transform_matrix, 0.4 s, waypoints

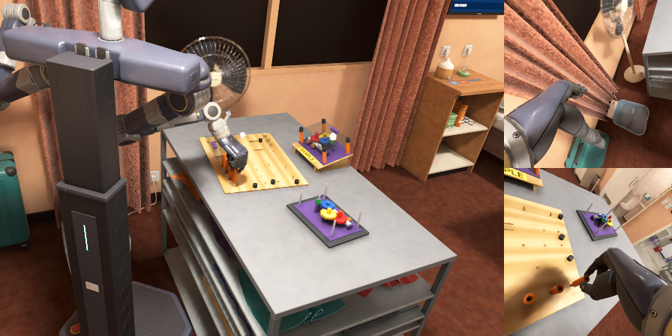R 307 -312 88, 0 -1 -100, -13 -99 0, 2, tips 15 35 124, 16 60 125, 7 44 66, -10 41 58, -21 40 53. L 367 496 325, 0 0 -100, -100 0 0, 96, tips 15 12 123, 21 -106 124, 4 -106 125, -13 -107 122, -28 -104 102. Base. Camera -1013 -669 924, 84 19 -52, 28 -96 10
right matrix: 0.992 -0.127 0.003 0.307 -0.127 -0.992 -0.005 -0.312 0.003 0.005 -1.000 0.088; gripper: 0.002; thumb: 0.015 0.035 0.124; index: 0.016 0.060 0.125; middle: 0.007 0.044 0.066; ring: -0.010 0.041 0.058; little: -0.021 0.040 0.053
left matrix: 0.000 -1.000 -0.003 0.367 -1.000 0.000 -0.003 0.496 0.003 0.003 -1.000 0.325; gripper: 0.096; thumb: 0.015 0.012 0.123; index: 0.021 -0.106 0.124; middle: 0.004 -0.106 0.125; ring: -0.013 -0.107 0.122; little: -0.028 -0.104 0.102
base: 0.000 0.000 0.000

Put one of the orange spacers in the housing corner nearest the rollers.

right matrix: 0.997 -0.072 -0.003 0.295 -0.072 -0.997 0.004 -0.386 -0.003 -0.004 -1.000 0.126; gripper: 0.000; thumb: 0.015 0.039 0.123; index: 0.017 0.056 0.124; middle: 0.007 0.044 0.067; ring: -0.010 0.042 0.059; little: -0.021 0.041 0.053
left matrix: 0.000 -1.000 -0.002 0.367 -1.000 0.000 -0.002 0.495 0.002 0.002 -1.000 0.325
